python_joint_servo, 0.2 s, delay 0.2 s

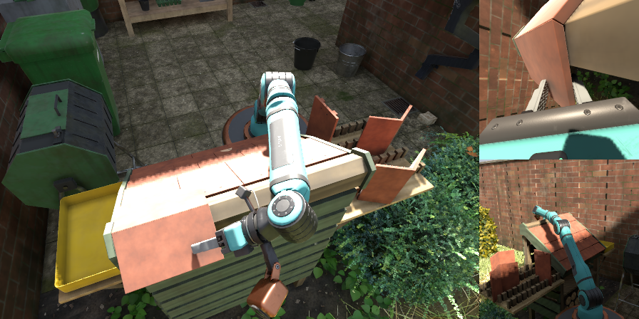R joints -28 39 48 -59 87 -40, 1015 290 1020, 47 -72 -52, -72 4 -70, 43. Base. Camera 1204 502 1630, -57 -34 -75, -51 86 0
arm.servo_j([-0.487, 0.688, 0.834, -1.024, 1.516, -0.704])
arm.gripper.move(0.043)
base.move(0.000, 0.000, 0.000)

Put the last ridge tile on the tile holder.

arm.servo_j([-0.486, 0.683, 0.795, -0.965, 1.539, -0.767])
arm.gripper.move(0.033)
base.move(0.000, 0.000, -0.001)
